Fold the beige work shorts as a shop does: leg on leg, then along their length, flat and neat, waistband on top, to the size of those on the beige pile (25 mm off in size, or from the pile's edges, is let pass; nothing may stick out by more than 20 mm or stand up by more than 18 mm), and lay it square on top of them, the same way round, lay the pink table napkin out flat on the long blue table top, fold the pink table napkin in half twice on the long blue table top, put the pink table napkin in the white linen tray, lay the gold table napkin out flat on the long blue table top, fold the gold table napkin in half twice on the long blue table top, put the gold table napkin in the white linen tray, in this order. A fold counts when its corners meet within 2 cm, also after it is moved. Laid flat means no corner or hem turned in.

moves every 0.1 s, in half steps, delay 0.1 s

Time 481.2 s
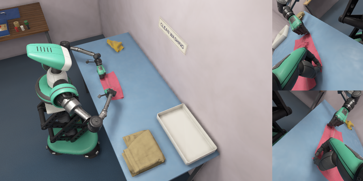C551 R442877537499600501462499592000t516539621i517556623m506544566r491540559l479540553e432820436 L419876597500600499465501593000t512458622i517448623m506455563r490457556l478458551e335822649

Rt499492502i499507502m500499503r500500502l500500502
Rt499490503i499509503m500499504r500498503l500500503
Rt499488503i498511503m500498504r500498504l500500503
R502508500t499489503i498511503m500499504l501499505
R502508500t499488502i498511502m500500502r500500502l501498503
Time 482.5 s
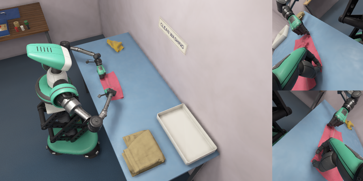C551 R442876537500600501462499592007t515532623i516564625m506543573r490540565l479539559e433820436 L419876597500600499465501593000t512458622i517448623m506455563r490457556l478458551e335822649

Rt501513496i501489496m500500497r500500497l501500497
Rm500500497r500500497
R500506502t501509497i502492497m500500497r500500497l500500498
Rt500505499i501495499m500500497r500500497l500500498
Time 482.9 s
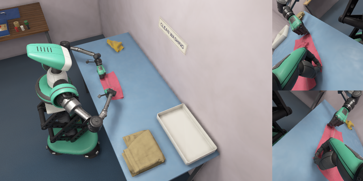C551 R441877537499600501462499592000t516542621i517555622m507543569r490540561l479539555e433820436 L419876597500600499465501593000t512458622i517448623m506455563r490457556l478458551e335822649

Rt500502500i500498500m500500497l500500498
Rt499499501i499500501m500500497r500501498l500501498
R500508500t499498501i499501501m500501498
Rt499497501i499502501r499502500l500501500
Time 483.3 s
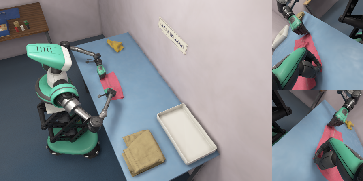C551 R441877538499600501462499592000t516541622i517555623m507544566r491540558l479539553e433820436 L419876597500600499465501593000t512458622i517448623m506455563r490457556l478458551e335822649

Rt500499501i500501501m500500501l500501501
Rt500501500i500499500m500500501
R500506500t500503499i500497499l500501500
Rt500509497i501492497m500501499r500501499
Rt501511496i502490496l500500499
Rt502518493i503484493
R500508500t502522490i504480490m500500499r500500499l500500499
Rt503524488i505477488
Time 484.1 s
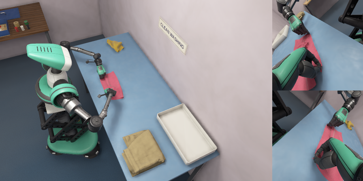C551 R441877538499600501462499592000t516542622i517555623m507545564r490543557l478541552e433820436 L419876597500600499465501593000t512458622i517448623m506455563r490457556l478458551e335822649

Rt503526487i505475487r500501499
R500506500t504526486i505474486
Rt505527486
R500508500i505474486
R500508500t505527486
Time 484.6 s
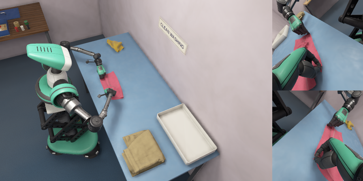C551 R441877538499600501462499592000t514543622i517554623m507545563r490543556l478541551e433820436 L419876597500600499465501593000t512458622i517448623m506455563r490457556l478458551e335822649

Rm500500499
hold
R500506500
hold
Rt505528486
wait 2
R502500500i505473485 L500498502500498500500
R504490500 L502488502
R508474501t505528485 L504474502500496500500
R510460503 L504462502498496500500i506527485
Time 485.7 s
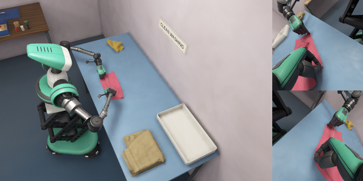C551 R442876538499600501462499592000t514543622i517554624m507545562r490543556l478541551e433820436 L419875597500600499464501593000t512458622i517448623m506455563r490457556l478458551e334822649

R512452503502502500500 L504452502498494498500
R514446505504504500500 L506448504498494498500
R516446505504506502500 L510446503496492498500i506527484
R518446507504506504500 L514446507494492498500t507470485
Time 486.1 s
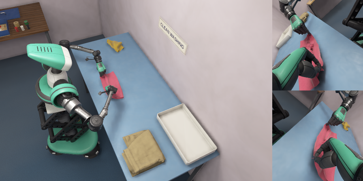C551 R444866539500600502463498593000t514543622i517554624m507545562r490543556l478541551e434817436 L420866598501600498460503592000t512458622i517448624m506455563r490457556l478458551e334819649

R520446507504506502500 L514448507494492498500
R521446509506506502500 L514446507496492498500
R521446509 L514446505496492498500i506528484
R520446507504504502500 L514446505496494498500
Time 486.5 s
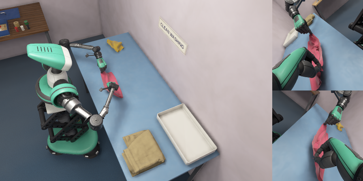C551 R448855540498600506467494594000t514543622i517554624m507545562r490543556l478541551e435815437 L423855599503600494455507589000t512457623i517448624m506455563r490457556l478458551e335817650

R518446507504506502500e508482505 L514446507496494496500t507470484
R516446505504506502500 L512444505496494498500e508482503
R514444505504504502500 L510444505496494498500
R514444505504504502500 L510442503496494498500
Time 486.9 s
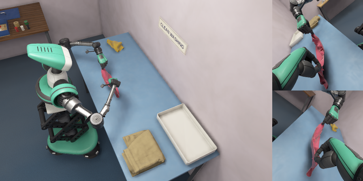C551 R452844542497600509471491595000t514543622i517554624m507545562r490543556l478541551e436812438 L426843600505600491451510587000t512457623i517448624m506455563r490457556l478458551e336814650

R510444503504504500500 L508444503496492498500
R506442502504506502500 L506442502496492496500
R504442500504506502500 L502442500496492496500
R502442498506506502500 L500442500496492496500
